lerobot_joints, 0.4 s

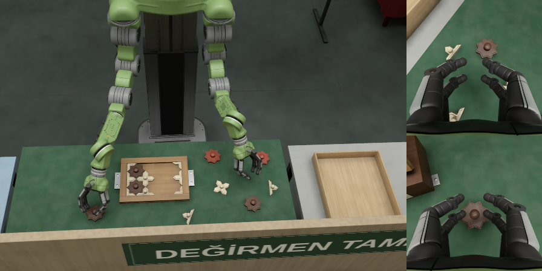R joints 12 10 56 38 154 72 -101, 736 -359 59, 64 -23 -73, -34 -94 0, 34, tips 18 -25 147, 18 25 147, -18 26 146, -18 -25 147. L joints 4 -9 65 65 133 102 -101, 631 303 96, 54 30 -79, 48 -88 -1, 27, tips 18 22 146, 18 -22 146, -18 -22 146, -18 22 146. Torso joints 678. Base. Camera 1506 -63 1674, -56 10 -82, 9 99 5
{"right_j1.pos": 11.9, "right_j2.pos": 10.1, "right_j3.pos": 56.1, "right_j4.pos": 38.0, "right_j5.pos": 153.7, "right_j6.pos": 72.2, "right_j7.pos": -101.0, "right_grip.pos": 27, "right_thumb_x.pos": 18.4, "right_thumb_y.pos": -25.3, "right_thumb_z.pos": 146.6, "right_index_x.pos": 18.4, "right_index_y.pos": 25.1, "right_index_z.pos": 146.6, "right_middle_x.pos": -18.4, "right_middle_y.pos": 25.5, "right_middle_z.pos": 146.2, "right_ring_x.pos": -18.4, "right_ring_y.pos": -25.2, "right_ring_z.pos": 146.6, "left_j1.pos": 4.2, "left_j2.pos": -9.3, "left_j3.pos": 64.7, "left_j4.pos": 64.8, "left_j5.pos": 133.1, "left_j6.pos": 102.3, "left_j7.pos": -100.9, "left_grip.pos": 22, "left_thumb_x.pos": 18.4, "left_thumb_y.pos": 21.7, "left_thumb_z.pos": 146.5, "left_index_x.pos": 18.4, "left_index_y.pos": -21.7, "left_index_z.pos": 146.1, "left_middle_x.pos": -18.4, "left_middle_y.pos": -21.7, "left_middle_z.pos": 146.1, "left_ring_x.pos": -18.4, "left_ring_y.pos": 21.7, "left_ring_z.pos": 146.1, "t1.pos": 678.4, "forward.pos": 0.0, "left.pos": 0.0, "turn_left.pos": 0.0}

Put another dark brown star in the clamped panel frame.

{"right_j1.pos": 11.8, "right_j2.pos": 10.2, "right_j3.pos": 54.4, "right_j4.pos": 37.8, "right_j5.pos": 154.2, "right_j6.pos": 70.0, "right_j7.pos": -100.0, "right_grip.pos": 19, "right_thumb_x.pos": 18.4, "right_thumb_y.pos": -20.0, "right_thumb_z.pos": 146.6, "right_index_x.pos": 18.4, "right_index_y.pos": 19.9, "right_index_z.pos": 146.6, "right_middle_x.pos": -18.4, "right_middle_y.pos": 21.5, "right_middle_z.pos": 146.2, "right_ring_x.pos": -18.4, "right_ring_y.pos": -20.0, "right_ring_z.pos": 146.6, "left_j1.pos": 4.2, "left_j2.pos": -9.2, "left_j3.pos": 64.7, "left_j4.pos": 64.7, "left_j5.pos": 133.1, "left_j6.pos": 102.3, "left_j7.pos": -100.9, "left_grip.pos": 22, "left_thumb_x.pos": 18.4, "left_thumb_y.pos": 21.7, "left_thumb_z.pos": 146.5, "left_index_x.pos": 18.4, "left_index_y.pos": -22.1, "left_index_z.pos": 146.2, "left_middle_x.pos": -18.4, "left_middle_y.pos": -22.1, "left_middle_z.pos": 146.2, "left_ring_x.pos": -18.4, "left_ring_y.pos": 22.1, "left_ring_z.pos": 146.2, "t1.pos": 678.4, "forward.pos": 0.0, "left.pos": 0.0, "turn_left.pos": 0.0}
